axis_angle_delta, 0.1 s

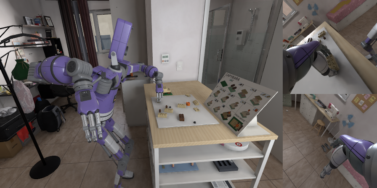R 209 -572 266, 0 0 -100, 54 -84 1, 96, tips 15 -12 123, 21 106 124, 4 106 125, -13 107 122. L 374 192 30, 0 0 -100, -18 98 0, 59, tips 15 -11 125, 24 -85 125, 7 -85 125, -10 -41 65. Base. Camera 461 -949 553, -19 91 -38, 98 18 -6

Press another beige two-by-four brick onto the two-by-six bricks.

right thumb: 0.0 0.0 0.0
left position: 0.0 0.0 0.2; gripper: 4.3; thumb: 0.3 -4.4 -1.2; index: -0.2 2.2 -0.3; middle: -0.1 2.1 -0.5; ring: 0.0 0.0 -0.2
base: 0.0 0.0 0.0
